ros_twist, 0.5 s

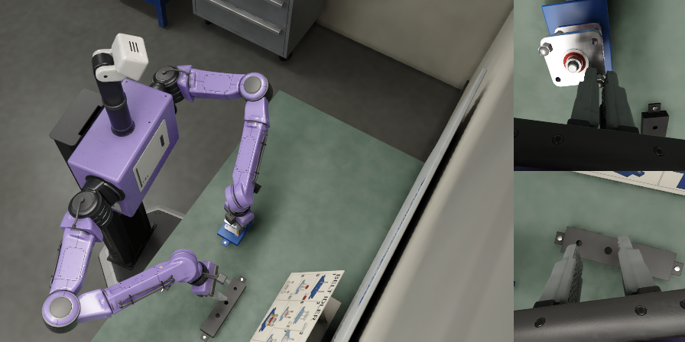R 474 -245 135, 51 14 -85, 26 -97 0, 41. L 425 -10 107, 0 0 -100, 89 -45 0, 9. Base. Camera 706 -690 1775, -16 47 -87, 92 38 4

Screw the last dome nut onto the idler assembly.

right_twist: {linear: {x: 0.000, y: 0.000, z: 0.000}, angular: {x: 0.00, y: 0.00, z: 0.00}}
right_gripper: {position: 0.041}
left_twist: {linear: {x: 0.001, y: -0.001, z: -0.007}, angular: {x: 0.00, y: 0.00, z: -0.19}}
left_gripper: {position: 0.000}
cmd_vel: {linear: {x: 0.000, y: 0.000}, angular: {z: 0.000}}
